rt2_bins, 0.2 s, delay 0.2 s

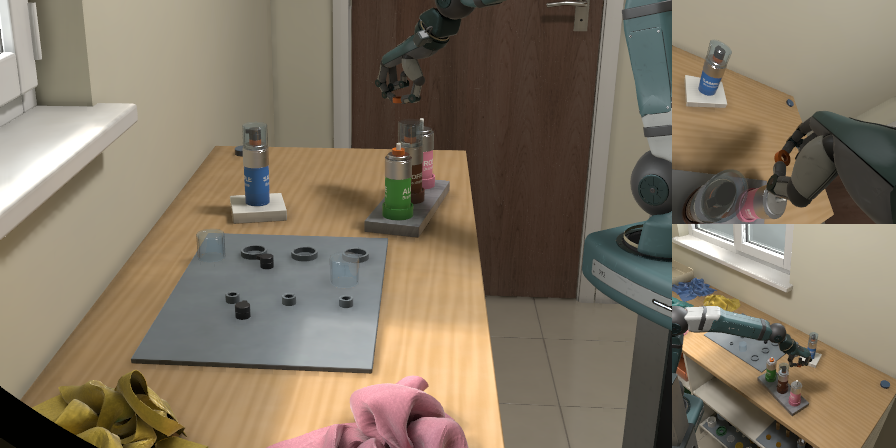R 246 -505 993, 0 0 -100, 31 -95 0, 8, tips 18 31 106, 18 62 108, 6 45 64. Base. Camera 1145 991 1411, -42 -83 -35, -89 46 -1

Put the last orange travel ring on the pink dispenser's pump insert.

0 122 129 117 129 127 124 255 128 128 128 128 128 128 128 128 128 128 128 128
